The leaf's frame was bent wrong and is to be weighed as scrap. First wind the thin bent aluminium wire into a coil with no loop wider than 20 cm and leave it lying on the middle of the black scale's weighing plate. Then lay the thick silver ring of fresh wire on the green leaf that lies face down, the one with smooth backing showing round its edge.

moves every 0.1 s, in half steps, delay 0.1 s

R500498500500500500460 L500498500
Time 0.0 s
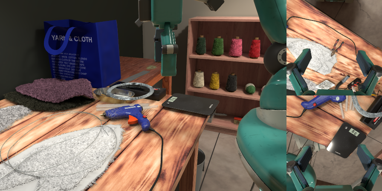C522 R520549472500600500493500600096e584467451 L511532361500600500507500400096e569467319

R491502493500498500460
R474510484499496503460 L502498499
R452520471498492505500
R435530459498488505460
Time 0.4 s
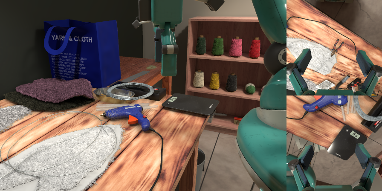C522 R516550470499600500491500600084e582467451 L511532361500600500507500400096e569467319

R425536452498486505460
R423536451497486508460
R423534453497486508465
R423534453498486507500
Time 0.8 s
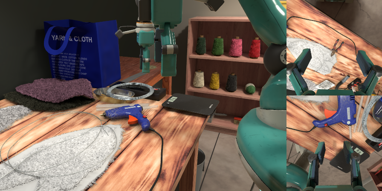C522 R499559459495600497481502598035e569472452 L511532361500600500507500400096e569467319

R423536453498486507500
R423536453497486508500
R423536453497486510500
R426536454499486509500
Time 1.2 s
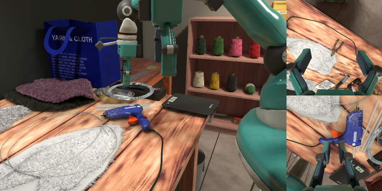C522 R484566450492600495471502596019e555480449 L511532361500600500507500400096e569467319

R426538454499486509500
R423538453499486509500
R424538455498486507500
R426538454498486507500
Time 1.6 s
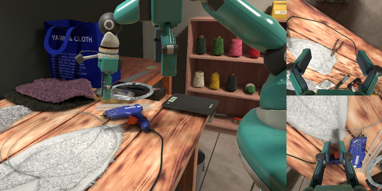C522 R467575440487599493461501592019e541490444 L511532361500600500507500400096e569467319

R426540454499486509500
R424542455499486509500
R427544456499488509500
R429546457499488509500
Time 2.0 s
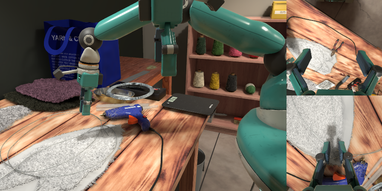C522 R450585429483598491451500587019e529505436 L511532361500600500507500400096e569467319

R442544467501490508500
R464540480500494506500
R484526491
R495508498
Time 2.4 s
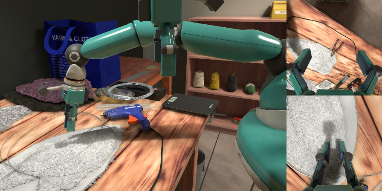C522 R437596421479597489445497584018e521524428 L511532361500600500507500400096e569467319

hold
hold
hold
hold
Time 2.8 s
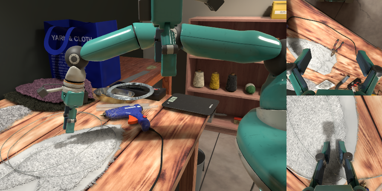C522 R437597421478597489445497584018e520526428 L511532361500600500507500400096e569467319

hold
R503494501
hold
hold
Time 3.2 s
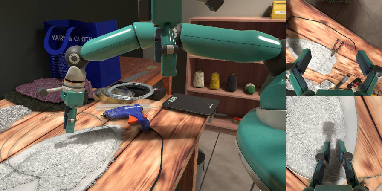C522 R437596421478597489445497584018e520525428 L511532361500600500507500400096e569467319

hold
R498510501500498500494
R496522500
R496526500
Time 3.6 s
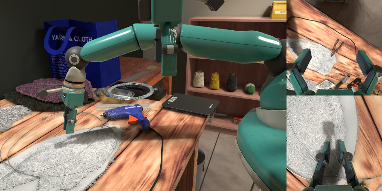C522 R437597421478597489445497583018e520527428 L511532361500600500507500400096e569467319

R495524498
R495522498500500500500
R497518499
R497514499
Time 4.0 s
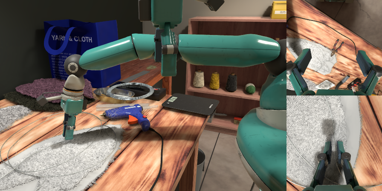C522 R435604421479597489445497583012e519534426 L511532361500600500507500400096e569467319

R497508499
hold
hold
hold
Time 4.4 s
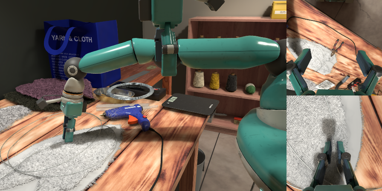C522 R435605421479597489445497583013e519538425 L511532361500600500507500400096e569467319

R500504500
R500506500500502500500
R500506500
hold
